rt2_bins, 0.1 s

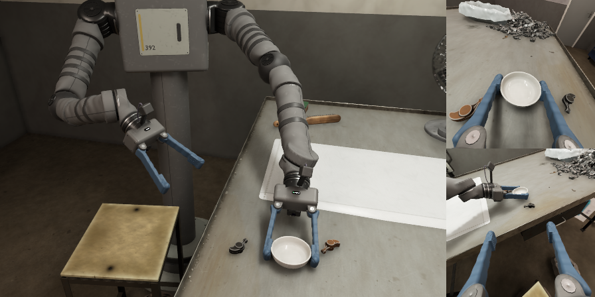R 692 73 953, 52 67 -53, 79 -62 0, 118. L 896 303 870, 88 -25 -41, -27 -96 0, 83. Camera 1461 124 1442, -88 6 -48, 7 100 0

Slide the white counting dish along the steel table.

0 128 128 128 128 128 128 12 127 128 132 128 128 128 101
